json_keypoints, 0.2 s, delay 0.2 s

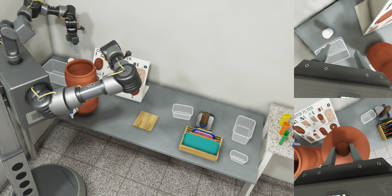R 569 -159 433, 49 19 -85, 36 -93 0, 41. L 565 462 263, -1 0 -100, -13 -99 0, 75. Base. Camera -225 -1240 1523, 49 54 -68, 78 -62 6
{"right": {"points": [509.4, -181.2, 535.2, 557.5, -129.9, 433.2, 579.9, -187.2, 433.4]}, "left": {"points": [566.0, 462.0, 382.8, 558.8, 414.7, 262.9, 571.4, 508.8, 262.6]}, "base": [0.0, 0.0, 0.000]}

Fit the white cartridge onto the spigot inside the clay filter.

{"right": {"points": [508.7, -181.5, 536.4, 558.7, -134.8, 434.6, 577.5, -182.9, 434.8]}, "left": {"points": [570.0, 534.5, 308.1, 574.4, 486.6, 188.3, 565.7, 581.2, 187.9]}}
